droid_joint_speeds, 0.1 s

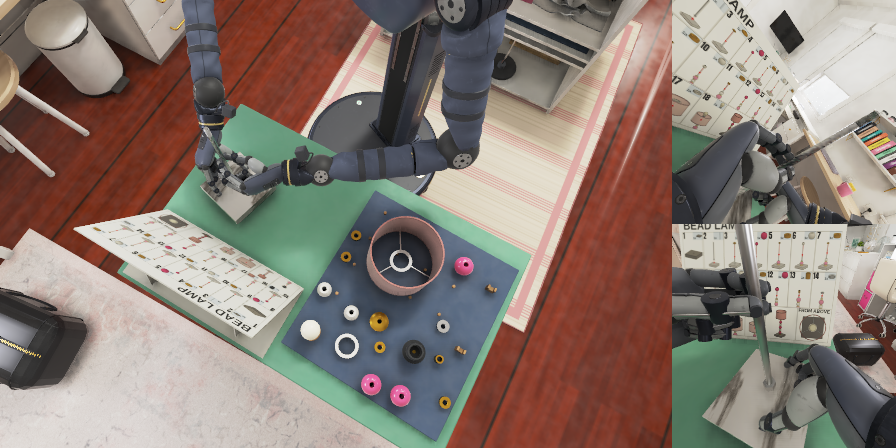R joints 55 24 -96 74 39 -15 78, 553 33 42, -13 57 -81, 97 23 1, 55, tips 20 0 125, 16 95 126, 6 44 68, -10 41 60, -22 40 54. L joints 5 26 -33 95 -16 2 134, 545 57 179, 34 -94 -1, -94 -34 7, 4, tips 15 -37 124, 24 -55 125, 7 -57 125, -10 -43 56, -22 -42 51. Torso joints 739. Base. Camera 602 554 1081, -18 -24 -95, -80 60 0

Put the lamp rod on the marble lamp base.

[0.00, 0.00, 0.00, 0.00, 0.01, 0.01, 0.00, 0.42, 0.000, 0.000, 0.000, 0.000, 0.000, 0.000, 0.000, 0.000, 0.000, 0.000, 0.000, 0.000, 0.000, 0.000, 0.000, 0.00, -0.04, 0.01, -0.08, -0.01, 0.06, -0.03, 1.00, 0.000, 0.000, 0.000, 0.000, 0.000, 0.000, 0.000, 0.000, 0.000, 0.000, 0.000, 0.000, 0.000, 0.000, 0.000, 0.000, 0.000, 0.000, 0.00]
